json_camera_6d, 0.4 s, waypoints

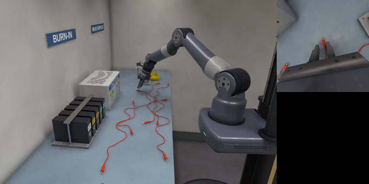R 11 -44 1507, -35 80 49, 43 -33 84, 25. Camera 557, 1 -93 -37
{"arm": {"position": [0.011, -0.044, 1.507], "rotation": [-0.834, -0.503, 0.226, 0.429, -0.334, 0.839], "gripper": 0.025}}

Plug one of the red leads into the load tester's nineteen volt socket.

{"arm": {"position": [0.009, -0.018, 1.522], "rotation": [-0.832, -0.505, 0.231, 0.434, -0.333, 0.837], "gripper": 0.025}}
